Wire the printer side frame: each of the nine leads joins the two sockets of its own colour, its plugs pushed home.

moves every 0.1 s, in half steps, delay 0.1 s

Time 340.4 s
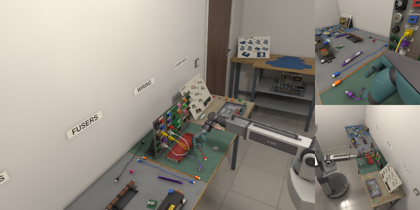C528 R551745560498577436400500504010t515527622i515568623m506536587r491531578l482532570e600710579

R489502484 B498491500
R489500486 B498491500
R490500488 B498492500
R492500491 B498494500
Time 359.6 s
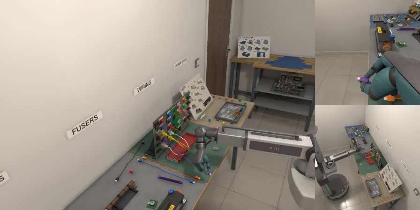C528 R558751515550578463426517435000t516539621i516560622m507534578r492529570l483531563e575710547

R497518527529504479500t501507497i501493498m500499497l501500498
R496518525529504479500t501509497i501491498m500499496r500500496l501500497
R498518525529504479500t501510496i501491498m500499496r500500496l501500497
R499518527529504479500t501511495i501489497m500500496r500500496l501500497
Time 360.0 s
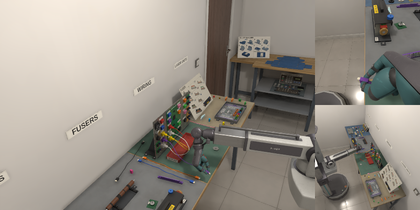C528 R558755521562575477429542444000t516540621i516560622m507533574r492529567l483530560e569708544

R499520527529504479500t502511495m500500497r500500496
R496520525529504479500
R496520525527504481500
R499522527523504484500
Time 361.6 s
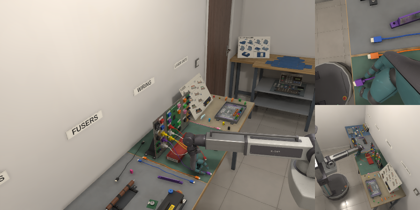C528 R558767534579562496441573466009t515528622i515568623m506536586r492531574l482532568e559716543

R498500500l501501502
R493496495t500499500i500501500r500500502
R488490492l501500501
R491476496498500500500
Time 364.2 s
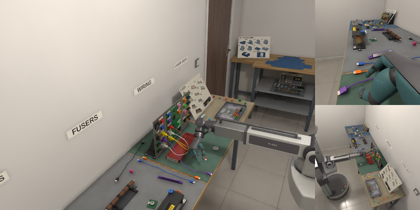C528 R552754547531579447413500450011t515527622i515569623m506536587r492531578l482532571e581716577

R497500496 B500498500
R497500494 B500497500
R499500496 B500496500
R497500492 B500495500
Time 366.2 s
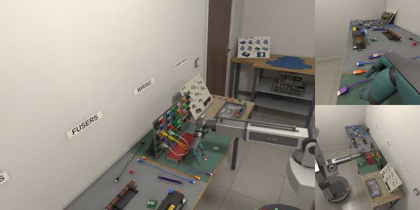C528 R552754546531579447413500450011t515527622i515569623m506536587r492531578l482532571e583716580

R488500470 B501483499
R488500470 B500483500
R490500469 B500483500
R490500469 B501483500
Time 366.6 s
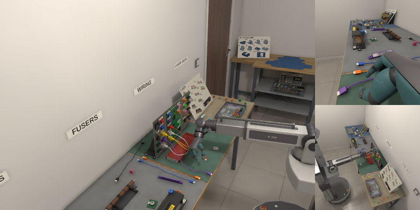C528 R552754546531579447413500450011t515527622i515569623m506536587r492531578l482532571e583716581

R488500470 B501482500
R489500472 B501483500
R491498471 B500483500
R488500470 B500483500
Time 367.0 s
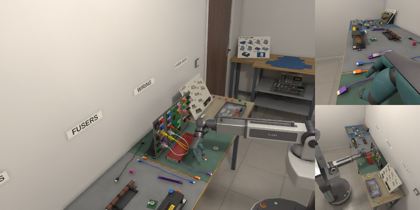C528 R552754547531579447413500450011t515527622i515569623m506536587r492531578l482532571e584716583

R489500472 B501484500
R489500472 B501485500
R489500472 B501485500
R491498475 B500485500
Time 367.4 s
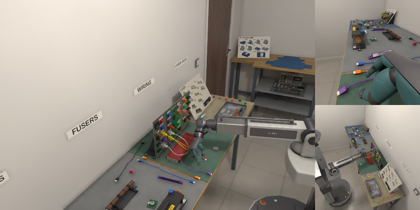C528 R552754546531579447413500450011t515527622i515569623m506536587r492531578l482532571e584716583

R491500475 B500485500
R491500475 B500486500
R492500479 B501487500
R492500479 B501488500
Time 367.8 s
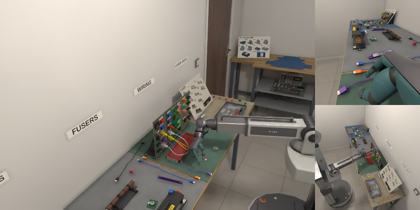C528 R553754547531579447413500450011t515527622i515569623m506536587r492531578l482532571e584716585

R493500481 B500489500
R493500483 B500490500
R495498483 B500490500
R493500485 B501491500
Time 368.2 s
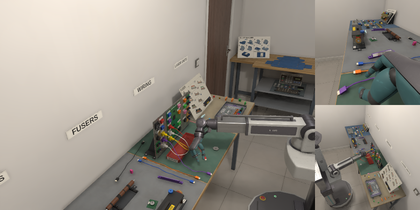C528 R553754547531579447413500450011t515527622i515569623m506536587r492531578l482532571e584716585

R494500489 B501492500
R494500491 B500494500
R496498491 B500495500
R499498492 B500495500
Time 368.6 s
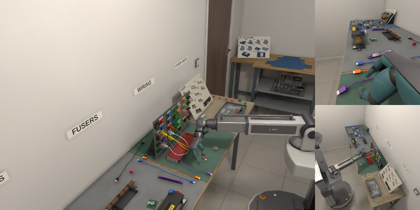C528 R552754547531579447413500450011t515527622i515569623m506536587r492531578l482532571e584716586

R497500496
B500498500
R500500498
R500500500
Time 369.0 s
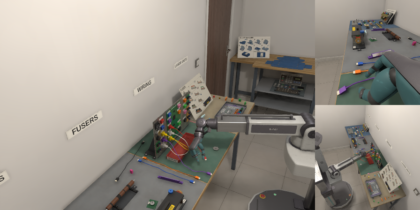C528 R552754547531579447413500450011t515527622i515569623m506536587r492531578l482532571e584716586

hold
hold
R508508490500490502500
R516516479503478504500
R521520470505470503500
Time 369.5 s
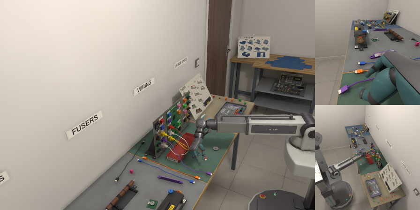C528 R554755545533580449416500446011t515527622i515569623m506536587r492531578l482532571e584717585

R524524465505464503500
R526526463505462503500
R526526463503464504500
R525530467503466504500
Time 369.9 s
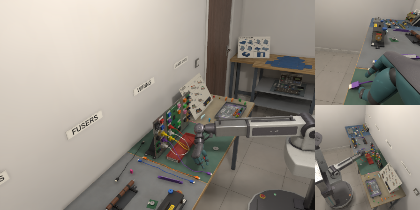C528 R560762537543583463436500424011t515527622i515569623m506536587r492531578l482532571e579721576

R521534472503470504500
R511534484502482502500
R505534495
R500526502
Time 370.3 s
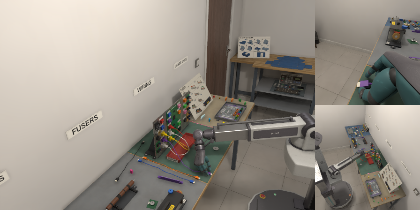C528 R563769532547584471447500415011t515527622i515569623m506536587r492531578l482532571e577727571

R498514502
R500510502
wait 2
R502506500500500500500t497499501
Ri500496500
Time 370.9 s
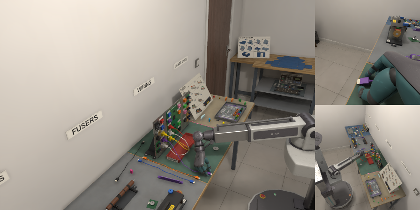C528 R563770533547584472447500415010t517527621i515569623m506536587r492531578l482532571e577728571

Rt498503501i500493499
hold
R502506500t498503500
Rt498504500i500499500
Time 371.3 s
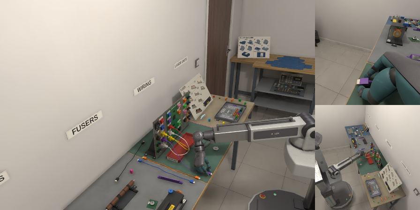C528 R563770533547584472448501415006t517528622i516563622m506536587r492531578l482532571e577727571

Rt498504500
R502506500
Rt499505500i501496499
Rt499505500
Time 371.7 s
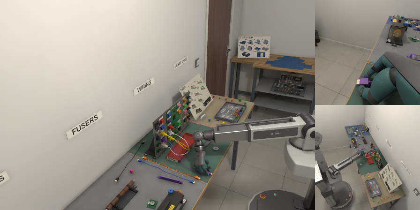C528 R564770533547584472448501415004t516529622i516562622m506536587r492531578l482532571e577727571

Rt498506500
Rt499502499i499507501
Rt499509497i499501500m500499499r500499498l501500499
Rt500515495i501493499m500498496r500499496l501499496
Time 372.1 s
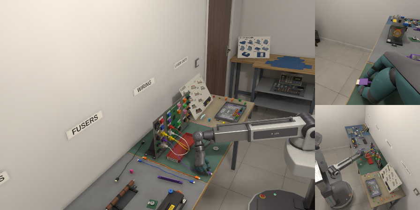C528 R564770533547584472448501415005t516530622i516563622m506536587r492531578l482532571e577727571

Rt500518494i502487497r500499496l502499496
Rm501498496r500499496l502499496
Rt499518494i502486496m501498496r500499496l502500496
Rm501499496r500499496l501499496
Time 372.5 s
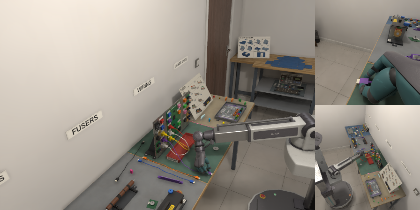C528 R564770533547584472448501415000t518534621i516560622m506534582r492530574l483531566e577728571

Ri502487496m500499496r500499496l501499496
R498502500i502486496m500499496r500499496l501499496
R494492503m500499496r500499496
R491478508m500499496r500499496l501500498
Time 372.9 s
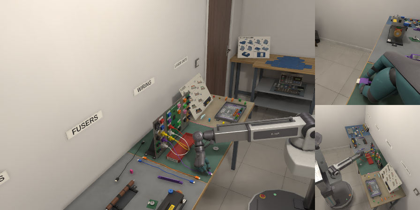C528 R564770533547584472448501415000t517535621i516561622m507533577r492529570l484530561e577728571

R486460515t500513496i502487497m500499496r500499496l500501498
R485452519t500507498i501492498m500499496r500500496
R489460516t500505499i501493499m500500497
R492474510t501507498i501495499m500501499
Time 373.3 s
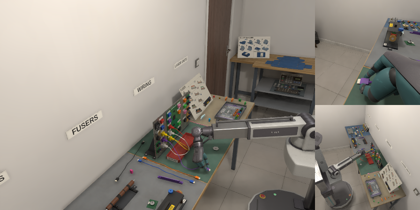C528 R561761536546584472447500415000t515534622i516561622m507532572r492528566l483531558e574720574

R495488505r499501498
Rt501508497m500501501l501500501
hold
hold
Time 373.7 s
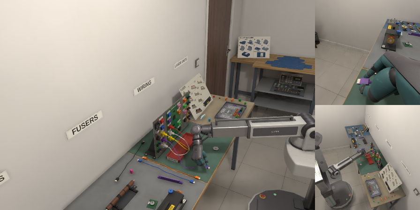C528 R560760536546584472447500415000t516534622i516561622m507533572r492529565l483531557e574719574

R496494511498510500500
R492488522498522500500
R491484530498532500500
R489482530498536500500
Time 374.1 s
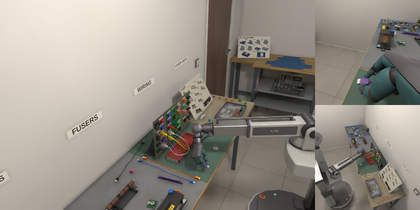C528 R558758540542583464436500423000t516534622i516561622m507533572r492529565l483531557e578717579

R489482530498538500500
R489482530498538500500
R489482528498538500500t502508498i500495499l500500502
R489482528500538500500
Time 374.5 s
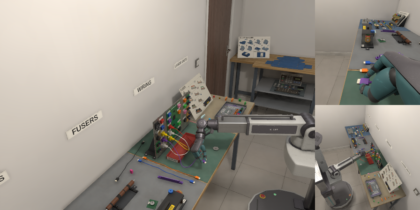C528 R556754544532583454419499442000t516534622i516561622m507533572r492529565l483531557e585715583

R491484528500538498500t502509497i501494499
R491484528498536500500t501508497i501495499
R491484528498536500500
R491484528498538500500t500508497i500494499l501500501
